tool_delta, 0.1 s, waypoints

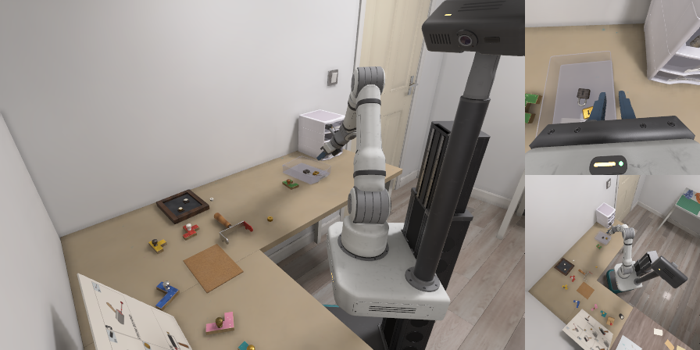R 276 613 1360, -44 77 46, 73 0 69, 22. Base. Camera 1489, -2 46 89, 100 4 0

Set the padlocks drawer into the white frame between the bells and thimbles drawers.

R493500529500500500500 B500500500
